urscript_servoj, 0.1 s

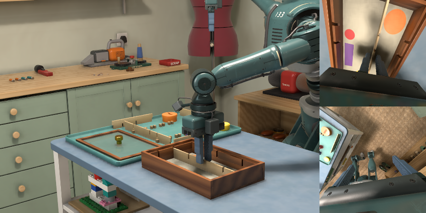R joints 138 53 -109 115 -56 97 -121, 356 -217 322, 0 0 -100, 0 -100 0, 110. L joints 96 81 -113 75 -85 73 -56, 400 589 41, 0 1 -100, -76 -65 0, 18. Torso joints 399. Base. Camera 412 1850 495, 8 -97 -24, -100 -7 -3
servoj([2.4084, 0.9183, -1.8969, 2.0023, -0.9780, 1.6955, -2.1032]) # right
rq_move(0) # right
servoj([1.6753, 1.4158, -1.9780, 1.3107, -1.4806, 1.2812, -0.9798]) # left
rq_move(213) # left
set_torso([0.399])
set_base([0.000, 0.000, 0.0000])

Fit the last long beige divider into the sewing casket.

servoj([1.7191, 1.4286, -1.9404, 1.3326, -1.5025, 1.3622, -0.9649]) # left
rq_move(203) # left
set_base([0.000, 0.000, -0.0004])
